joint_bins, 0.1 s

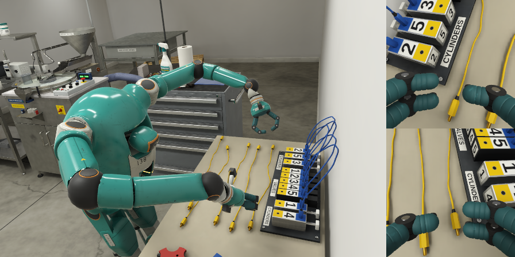R joints 86 65 -80 88 125 -44 25, 570 -132 95, 20 65 -73, 98 -10 18, 23, tips 0 -20 129, 12 20 130, -12 20 130. L joints 73 87 -71 86 123 -45 15, 573 374 104, 44 -44 -78, -89 -31 -33, 23, tips 0 20 129, 12 -19 130, -12 -19 131. Torso joints 468. Base. Camera 762 -878 737, -37 82 -43, 92 37 -10

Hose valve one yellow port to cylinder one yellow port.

141 121 117 127 115 113 144 46 128 128 128 128 128 128 128 128 128 136 124 123 127 113 109 134 46 128 128 128 128 128 128 128 128 128 128 128 128 128
